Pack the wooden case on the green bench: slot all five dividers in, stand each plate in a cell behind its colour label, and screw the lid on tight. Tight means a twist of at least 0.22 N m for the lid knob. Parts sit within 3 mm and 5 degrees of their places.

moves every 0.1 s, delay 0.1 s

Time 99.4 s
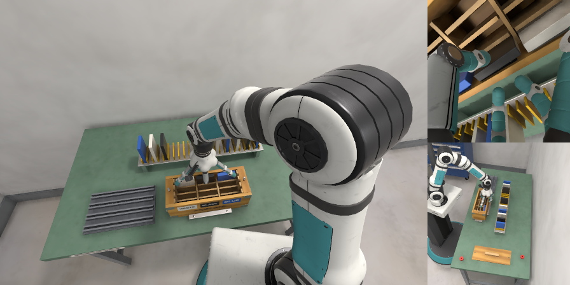C553 R492672344500600500483500599044t500470647i609465633m518524646r483524646l389464630e533537284

R501517500
R501514500t500503500m498498500r502498500
R501507500t500505500m497496500r503497500
Rt500505500
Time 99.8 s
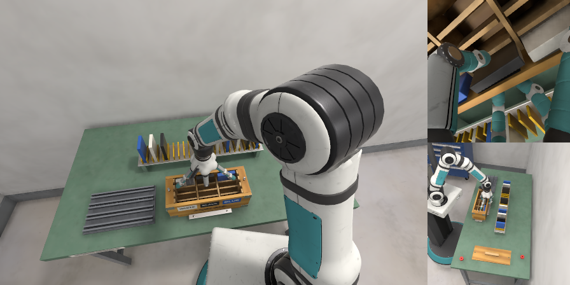C553 R492678344500600500483500599043t500470647i609465632m517524646r483524646l389464630e531539287

R500500501t500505500m497496500r502497500
Rt500505500m497496500r502496500
Rt500505500m497496500r502496500
Rt500505500m497496500r503496500
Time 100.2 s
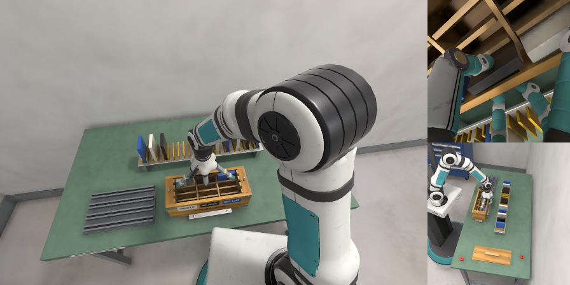C553 R492679345500600500483500599032t500477647i609465632m514520647r485520646l389464630e530540288

Rt500501499m499498499r501499499
Rt500505497i502499498m497495497r503496497l500501500
Rt500510494i499500501m495491494r505492495l503501503
Rt500514492i496501503m493488493r507489494l506502505
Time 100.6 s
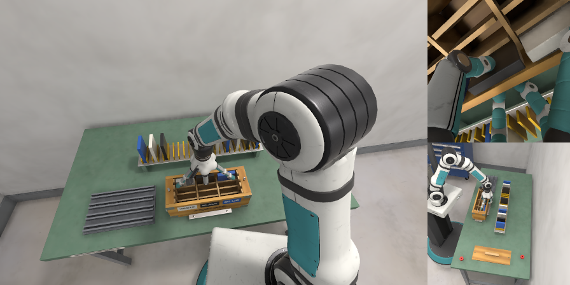C553 R492679345500600500483500599029t500479646i609465633m513519647r487519646l389464631e530540288

Ri494502504l507502505
Rt500513493i494502505l506502505
Ri494502504r505490495l506502505
Ri494502504l506502504
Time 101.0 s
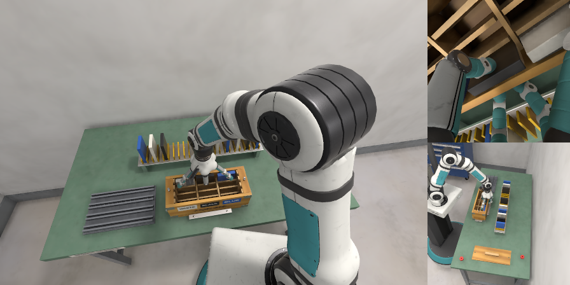C553 R492679345500600500483500599025t500481645i604466637m512518646r489518645l396466636e530540288

Ri497501502r504490495l504501503
hold
R501496499i504499497l502501501
R501493499r504489495l500500499
